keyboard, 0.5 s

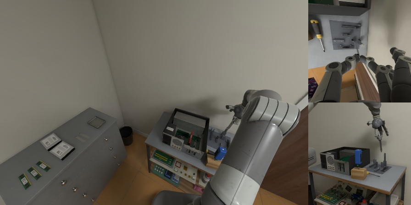R 644 613 570, 17 96 23, 49 -28 83, 0, tips 0 -11 175, 30 95 176, 0 8 178, -30 96 176. Base. Camera 1701, 0 61 80, 100 0 0

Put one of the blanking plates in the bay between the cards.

> a103 r35 s39 i4 q1 l2
